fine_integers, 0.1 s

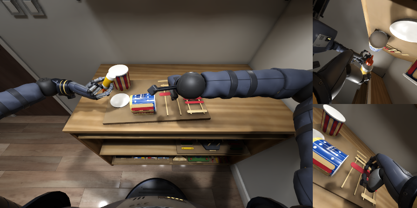R 503 -61 150, 21 -3 -98, 97 14 20, 4, tips 17 33 106, 19 60 108, 6 44 63, -10 42 57, -22 41 51. L 523 226 194, 65 -75 15, 66 65 38, 29, tips 15 -23 125, 24 -67 125, 6 -69 126, -10 -43 55, -22 -42 50. Base. Head 1 50. Camera 128 2 524, 64 1 -77, 2 -100 0
50318,-6055,14992,19454,22333,1712,447,1746,3276,10619,1855,6046,10799,636,4400,6317,-1014,4173,5686,-2158,4106,5144,52266,22615,19405,8435,11594,-3792,2938,1535,-2341,12481,2395,-6668,12546,609,-6891,12567,-989,-4267,5530,-2216,-4202,5040,0,0,0,218,8725

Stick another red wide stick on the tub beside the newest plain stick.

49577,-959,14602,19091,21727,2171,0,1772,3764,10394,1916,5615,10590,637,4440,6294,-1065,4218,5641,-2114,4095,5157,52222,22608,19252,8439,11605,-3801,1450,1576,-3349,12278,2325,-6184,12439,577,-6383,12452,-999,-4285,5517,-2180,-4205,5031,-1,0,0,197,8723
